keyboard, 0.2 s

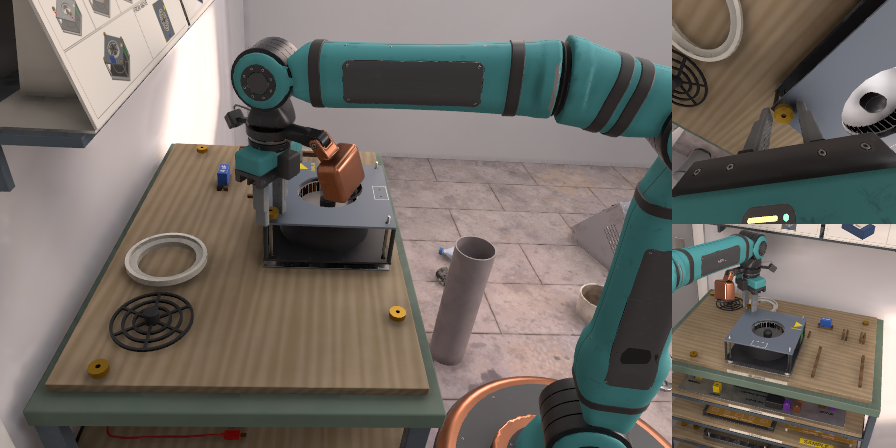R -76 437 671, 1 100 -1, 50 1 87, 35. Camera 560, 4 56 83, 100 -7 0

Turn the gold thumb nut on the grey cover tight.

> x15
